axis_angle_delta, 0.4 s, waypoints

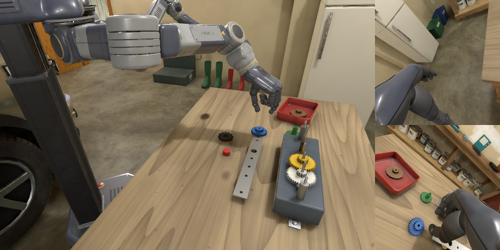R 576 -412 95, 2 -2 -100, 74 -67 3, 13, tips 15 27 124, 15 67 125, 6 43 74, -10 41 66, -22 39 59. L 542 134 186, 0 0 -100, -100 0 0, 96, tips 15 12 123, 21 -106 124, 4 -106 125, -13 -107 122, -28 -104 102. Base. Camera 174 -912 429, 25 81 -53, 95 -32 -5

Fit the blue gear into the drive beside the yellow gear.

right position: 0.0 1.1 -7.3; rotation: 0.77 -0.32 0.55 0.2; gripper: 1.3; thumb: 0.0 0.1 0.0; index: 0.0 -0.1 0.0; middle: 0.0 0.0 0.0; ring: 0.0 0.0 0.0; little: 0.1 0.0 0.0
left position: 0.0 0.0 0.0; rotation: 0.99 0.13 -0.06 0.1
base: 0.0 0.0 0.0
